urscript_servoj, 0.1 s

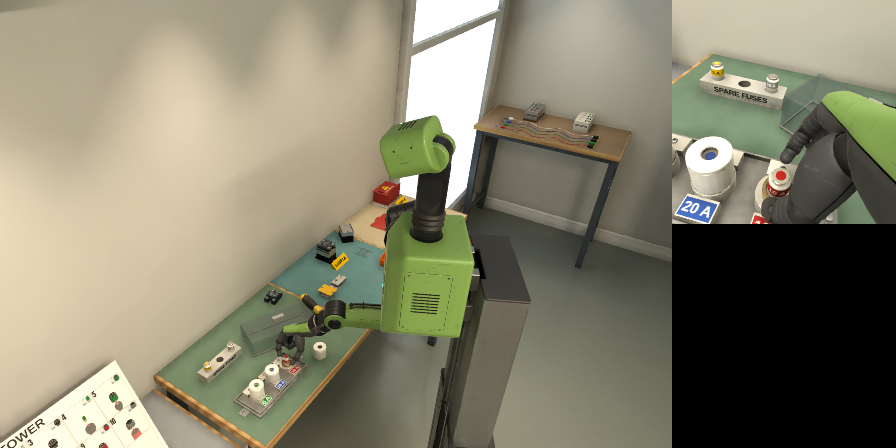R joints -22 6 114 -46 45, 398 -175 54, 25 34 -90, 85 -53 4, 23, tips 15 21 124, 15 73 125, 6 44 74, -10 41 65. Torso joints 874. Base. Camera 159 895 1219, 8 -84 -53, -99 -10 2
servoj([-0.3896, 0.1129, 1.9848, -0.8027, 0.7837])
rq_move(194)
set_thumb([0.015, 0.021, 0.124])
set_index([0.015, 0.073, 0.125])
set_middle([0.006, 0.044, 0.074])
set_ring([-0.010, 0.041, 0.065])
set_torso([0.874])
set_base([0.000, 0.000, 0.0000])

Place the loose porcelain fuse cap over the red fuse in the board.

servoj([-0.4096, 0.1390, 2.0825, -0.8843, 0.7894])
rq_move(162)
set_thumb([0.015, 0.011, 0.124])
set_index([0.015, 0.083, 0.125])
set_middle([0.006, 0.044, 0.073])
set_ring([-0.010, 0.040, 0.066])
set_base([0.000, 0.000, 0.0003])
